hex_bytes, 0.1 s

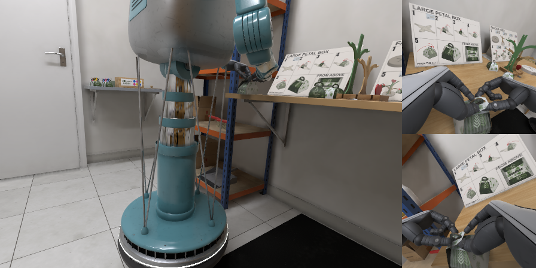R 250 -67 1026, -43 29 85, 89 0 45, 6, tips 14 32 124, 16 62 125, 6 44 75. L 229 -78 1056, 32 62 -72, -91 0 -41, 2, tips 15 -34 124, 16 -58 125, 7 -43 74. Base. Camera 785, 1 21 98, 100 -5 0

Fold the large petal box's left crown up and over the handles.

8047FF7CA800800800E148077EE7FC800800800800800800800800800800800800F84800800800800800800800800800800800800
